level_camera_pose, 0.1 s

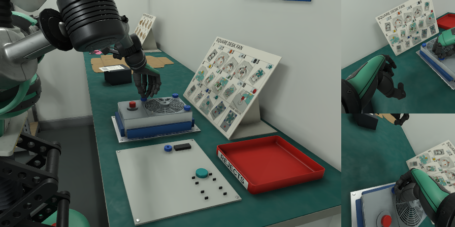R -93 340 905, 0 100 1, 41 -1 91, 0, tips 15 44 122, 21 52 123, 4 55 123, -12 59 122, -28 60 109. L -173 262 1101, 7 95 -30, -98 0 -22, 31, tips 16 -15 107, 16 -78 107, 6 -43 74, -10 -40 66, -22 -39 59. Base. Camera 433, 1 42 91, 100 -2 0
R477585476500600501541499591000t500500500i500500500m500500500r500500500l500500500 L457566525507595470402500478031t500500500i500500500m500500500r500500500l500500500 B500500500

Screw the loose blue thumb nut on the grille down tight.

R476588476499600499571501571000t502512495i500495498m500498499 L457566525506595470402500478030t499500500
